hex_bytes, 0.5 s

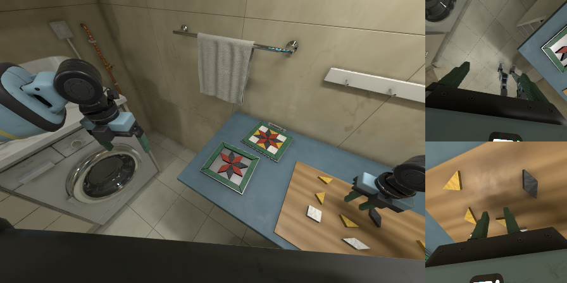R 493 506 166, 0 100 0, 77 0 -63, 33. L -264 342 278, 0 100 0, 100 0 -6, 110. Base. Camera 1353, 0 75 66, 100 0 0

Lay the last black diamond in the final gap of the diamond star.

966BEE86A7FD80584DB42800800800800800800000800800800
